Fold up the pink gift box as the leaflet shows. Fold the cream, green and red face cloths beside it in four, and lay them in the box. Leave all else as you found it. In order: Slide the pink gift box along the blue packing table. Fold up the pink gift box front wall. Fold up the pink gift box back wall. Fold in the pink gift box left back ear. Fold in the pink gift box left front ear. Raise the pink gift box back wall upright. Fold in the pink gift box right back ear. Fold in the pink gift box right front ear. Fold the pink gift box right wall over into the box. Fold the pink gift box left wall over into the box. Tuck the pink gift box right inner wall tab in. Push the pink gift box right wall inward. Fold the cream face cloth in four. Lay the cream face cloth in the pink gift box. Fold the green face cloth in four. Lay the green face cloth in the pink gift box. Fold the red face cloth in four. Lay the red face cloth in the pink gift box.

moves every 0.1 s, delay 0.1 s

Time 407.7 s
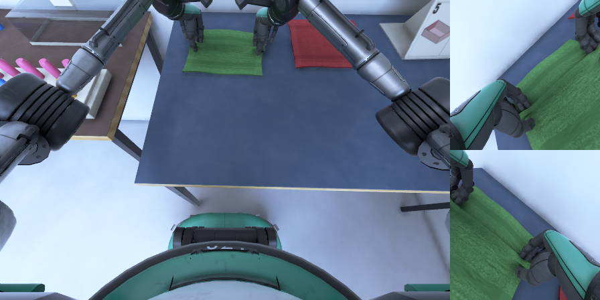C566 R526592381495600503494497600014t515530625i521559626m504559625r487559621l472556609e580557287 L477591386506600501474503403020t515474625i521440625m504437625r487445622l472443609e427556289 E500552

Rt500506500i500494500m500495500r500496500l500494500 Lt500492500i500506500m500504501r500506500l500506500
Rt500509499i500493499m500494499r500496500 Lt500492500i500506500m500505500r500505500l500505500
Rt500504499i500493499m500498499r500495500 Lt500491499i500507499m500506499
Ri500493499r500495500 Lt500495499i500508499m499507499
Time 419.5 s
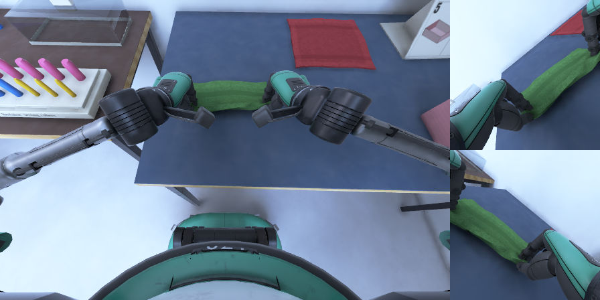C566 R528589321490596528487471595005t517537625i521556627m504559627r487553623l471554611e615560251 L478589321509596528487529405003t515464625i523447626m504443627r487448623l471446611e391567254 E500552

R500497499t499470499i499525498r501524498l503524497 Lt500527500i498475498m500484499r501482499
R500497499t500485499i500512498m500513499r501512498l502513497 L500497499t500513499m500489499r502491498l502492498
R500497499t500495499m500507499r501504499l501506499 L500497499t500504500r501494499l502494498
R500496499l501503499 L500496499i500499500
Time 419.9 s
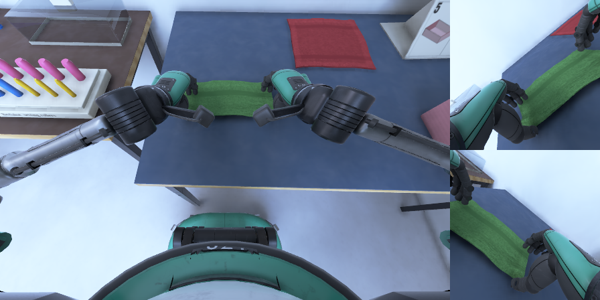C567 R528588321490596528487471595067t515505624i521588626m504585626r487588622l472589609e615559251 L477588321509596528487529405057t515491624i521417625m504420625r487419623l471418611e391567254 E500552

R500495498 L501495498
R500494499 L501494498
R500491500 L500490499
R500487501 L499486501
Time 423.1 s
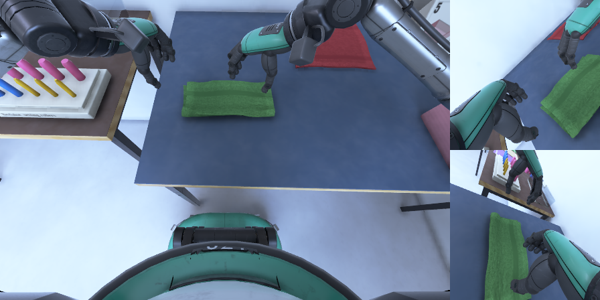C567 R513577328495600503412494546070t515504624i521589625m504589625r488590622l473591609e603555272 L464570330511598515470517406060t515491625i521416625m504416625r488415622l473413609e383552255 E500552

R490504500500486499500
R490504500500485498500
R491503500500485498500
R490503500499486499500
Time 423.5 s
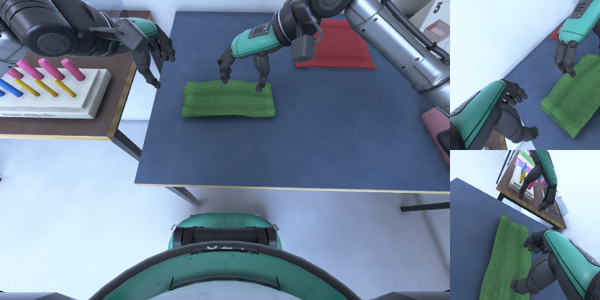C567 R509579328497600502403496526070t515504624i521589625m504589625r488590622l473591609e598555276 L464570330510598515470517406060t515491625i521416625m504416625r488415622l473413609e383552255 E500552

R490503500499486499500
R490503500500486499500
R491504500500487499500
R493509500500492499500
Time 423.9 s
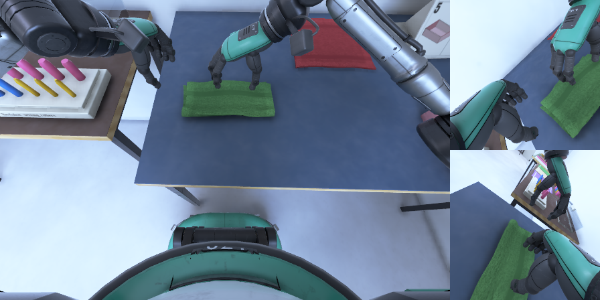C567 R505580328498600500400498508070t515504624i521589625m504589625r488590622l473591609e594556280 L464570330511598515470517406060t515491625i521416625m504416625r488415622l473413609e383552255 E500552

R495514500500497499500e496501501
R497517500
R497516500
R498513500
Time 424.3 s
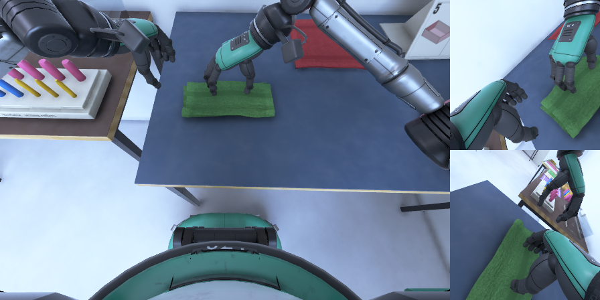C566 R503587329499600500400499500070t515504624i521589625m504589625r488590622l473591609e591558281 L464570331511598515470517406060t515491625i521416625m504416625r488415622l473413609e383553255 E500552

R499508500
R500506500
R500505499
R500504499
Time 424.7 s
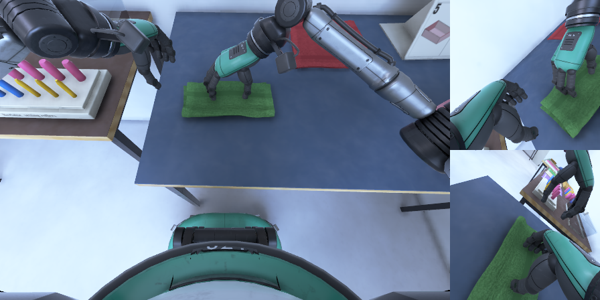C566 R502590329499600500400499500070t515504624i521589625m504589625r488590622l473591609e591559280 L464570331511598515470517406060t515491625i521416625m504416625r488415622l473413609e383553255 E500552

R500503500
R500503500
R500503500
Rt500501500
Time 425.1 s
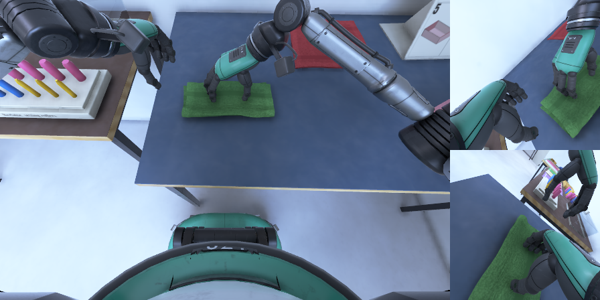C566 R502592329499600500400499500070t515504624i521589625m504589625r488590622l473591609e590559280 L464570331511598515470517406060t515491625i521416625m504416625r488415622l473413609e383553255 E500552

hold
hold
R500502500t500507500i500495500m500495500r500495500l500495501
R501503500500500501500l500495501
Ri500495500m500495500r500495500l500496500
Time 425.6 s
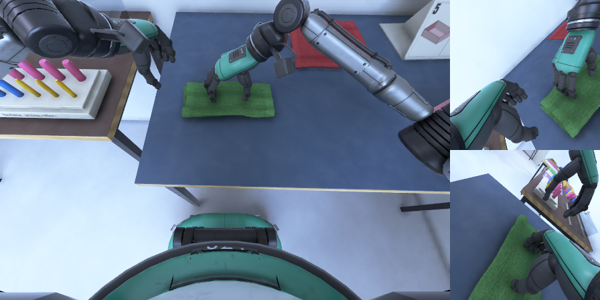C566 R502592329499600500400499500066t515506624i521588625m504587625r488587622l473587610e590559280 L464570331511598515470517406060t515491625i521416625m504416625r488415622l473413609e383553255 E500552

R501503500t500506500i500495500m500495500r500495500l499501499
Rt500506500i500495500m500495500r500495500l499503498
Rt500506500i500495500m500495500r500495500
Rt500506500i500495500m500495500r500495500
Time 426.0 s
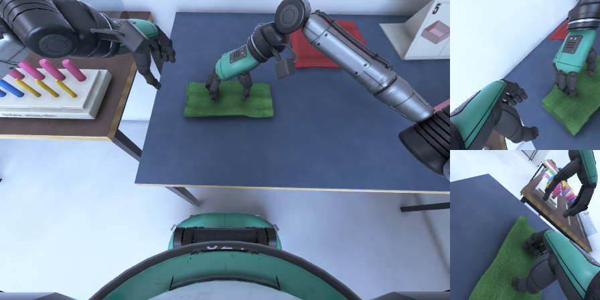C566 R503592329498600500400498500058t515509624i521582625m504581625r488580622l473582611e591560279 L464570331511598515470517406060t515491625i521416625m504416625r488415622l473413609e383553256 E500552

Rt500506500i500495500m500495500r500495500
Rt500506500i500495500m500495500r500495500l499508498
Ri500495500m500495500r500495500
Rt500506500i500495500m500495500r500495500
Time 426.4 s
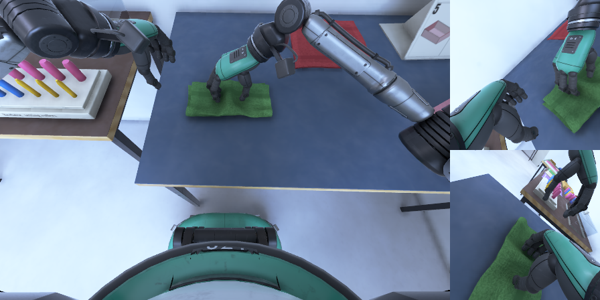C566 R503592329498600500400498500050t515512624i521577625m504576625r488574622l473588610e591560279 L464570331511598515470517406060t515491625i521416625m504416625r488415622l473413609e383553256 E500552

Ri500495500m500495500r500495500
Rt500506500i500495500m500495500r500495500
Ri500495500m500495500r500495500
Rt501505500i500495500m500495500r500495500
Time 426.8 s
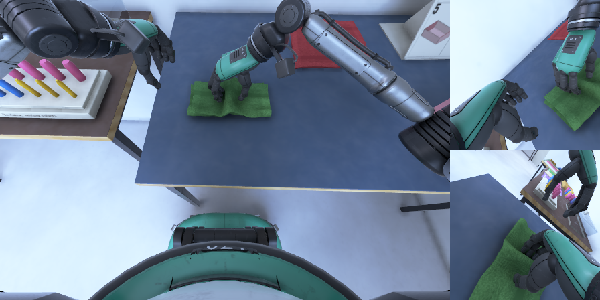C566 R503592329498600500400498500042t514515624i521573626m504571625r488569622l472590609e591560279 L464570331511598515470517406060t515491625i521416625m504416625r488415622l473413609e383553256 E500552

Rt501505500i500494500m500495500r500495500
Ri500494500m500495500r500495500
Rt501505500i500494500m500495500r500495500
Rt500505500i500494499m500495500r500495500
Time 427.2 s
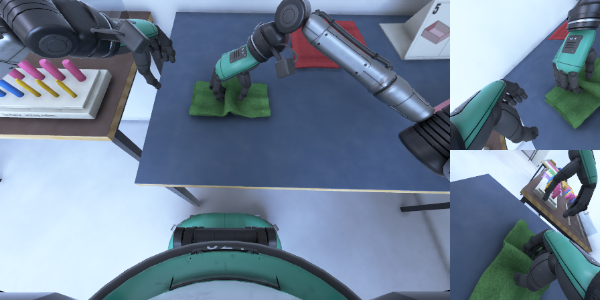C566 R503592329498600500400498500034t515517624i521567626m504565625r488562622l472590609e591560279 L464570331511598515470517406060t515491625i521416625m504416625r488415622l473413609e383553256 E500552

Rt500505500i500493499m500495500r500494500
Rt500505500i500494500m500495500r500494500
Rt500506500m500495500r500494500
Ri500495500m500495500r500494500
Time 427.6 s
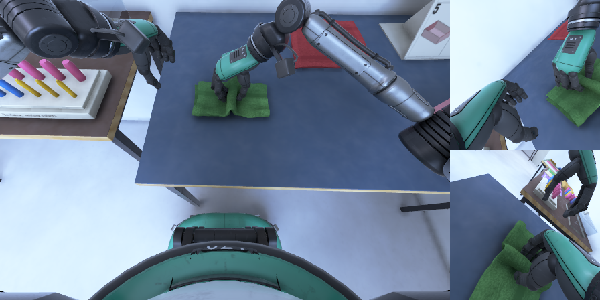C566 R503592329498600500400498500026t514519624i521561626m504559625r488555622l472590609e591560280 L464570331511598515470517406060t515491625i521416625m504416625r488415622l473413609e383553256 E500552

Rt501507500i500494500m500495500r500494500
Rt501507500i500494500m500495500r500494499
Rt501503500i500493500m500494500
Ri500492499m500494500
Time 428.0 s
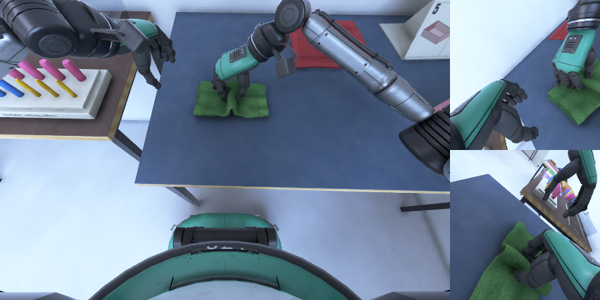C566 R502592329498600500400498500018t515521625i521556627m504554626r488548622l472590609e591560280 L464570331511598515470517406060t515491625i521416625m504416625r488415622l473413609e383553256 E500552

Ri500491497m500493499r500499500
Rt501510499i499494498m501497499
Rt501519496i499492497m501496497
Rt502527493i498489495m501495496l500499500
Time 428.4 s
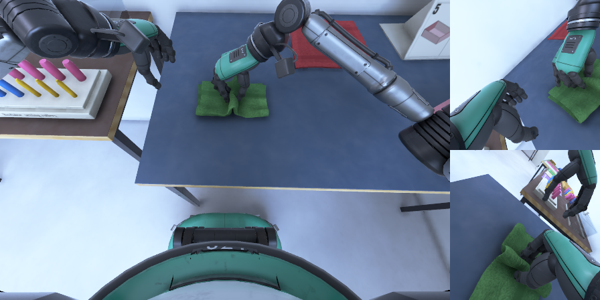C566 R502592329498600500400498500015t515521625i521550625m504551626r488547622l472590609e591560280 L464570331511598515470517406060t515491625i521416625m504416625r488415622l473413609e383553256 E500552

Rt502528492i498487494m500493496
hold
Ri500488495l500498500
R500504500
hold
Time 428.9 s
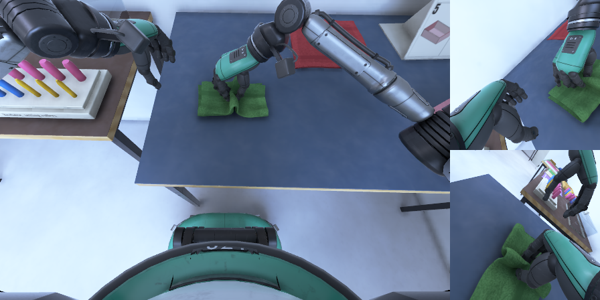C566 R502592329498600500400498500010t514525624i518549625m503552626r488547622l472587609e591560280 L464570331511598515470517406060t515491625i521416625m504416625r488415622l473413609e383553256 E500552

Ri501487495l500499500
R500502500m502492497l500498500
R500499500
R500495500t503524493m501493497
R500492500l500499500
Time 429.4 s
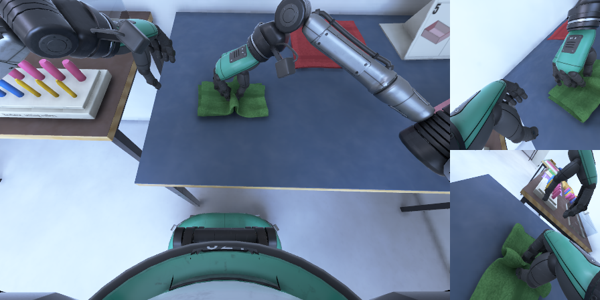C566 R503591328498600500400498500007t514527624i517548625m504550625r488547622l472585609e591559280 L464570331511598515470517406060t515491625i521416625m504416625r488415622l473413609e383553255 E500552

R500488500m500493497
R500483499500500501500t503524493i502487495l500499500
R500479499l500499500
R501478499500500501500t503525492m501493496l500499500
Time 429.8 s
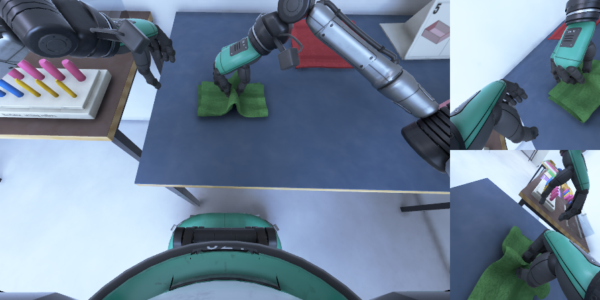C566 R502587328498600500400498500007t514527624i517548625m503549626r488547622l472584609e591558280 L464570331511598515470517406060t515491625i521416625m504416625r488415622l473413609e383552255 E500552

R501478499500500502500l500499500
R501478499l500499500
R500477499l500499500
R500477499499500501500l500499500
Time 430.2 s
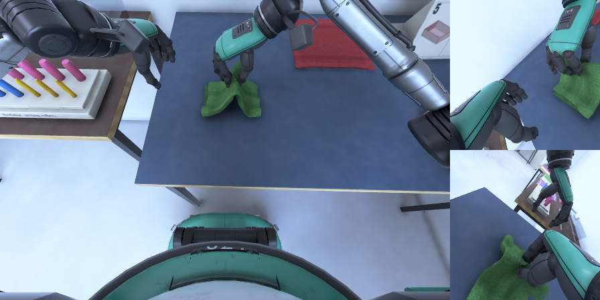C566 R503576328496600500400496500006t514527624i517549625m503549626r488547622l472582609e591554282 L464570331511598515470517406060t515491625i521416625m504416625r488415622l473413609e383552255 E500552

R500478499499500502500l500499500
R501478500l500499500
R502478498500500502500l500499500e503491503
R505479496500500503500l500499500e507492499
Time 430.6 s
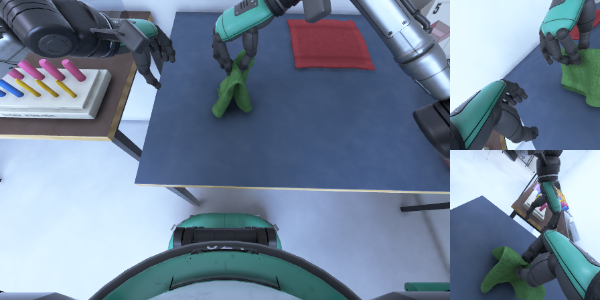C566 R503567328494600500400494500006t514528624i517549625m503549626r488547622l472581609e591551283 L464570331511598515470517406060t515491625i521416625m504416625r488415622l473413609e383553255 E500552

R507479494500500504500l500499500
R508479493500500505500l500499500
R508480492500500505500l500498500
R508480493500500505500
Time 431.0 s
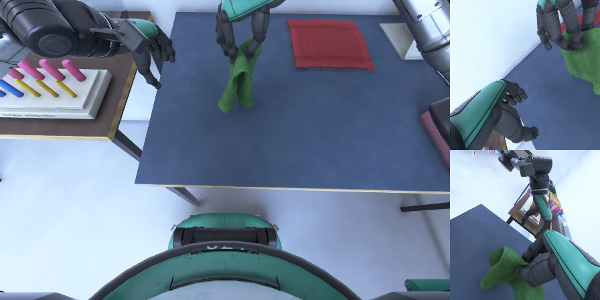C566 R506558325487599500401487500006t514528624i517549625m503549626r488547622l472580609e595550282 L464570331511598515470517406060t515491625i521416625m504416625r488415622l473413609e383553255 E500552

R508480494500500505500m502492496
R508480493500500505500l501498500
R507483494500500504500
R504490496
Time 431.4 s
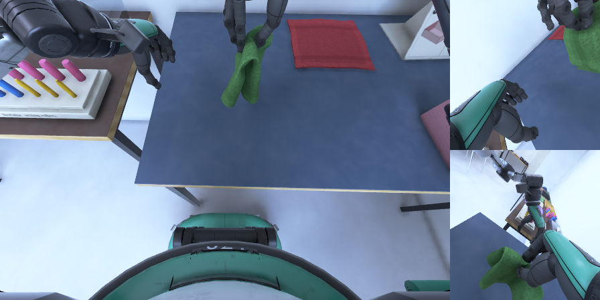C566 R509549322480598500402480500006t514528624i517549625m504550626r488547622l472578609e598549280 L464570331511598515470517406060t515491625i521416625m504416625r488415622l473413609e383552255 E500552

R501497499l500499500
hold
Rl500499500
Rl500499500
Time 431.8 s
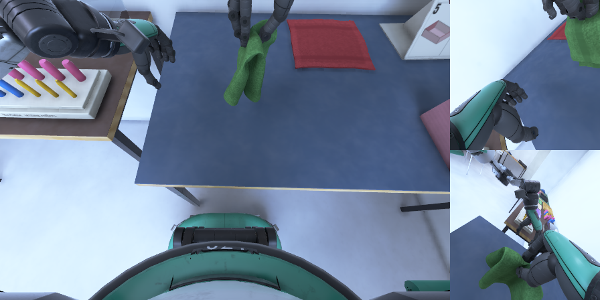C566 R509548322479598500402479500006t514528624i517549625m504550626r488547622l473576609e598548280 L464570331511598515470517406060t515491625i521416625m504416625r488415622l473413609e383552255 E500552

hold
Rl500499500
Rl500499500
hold
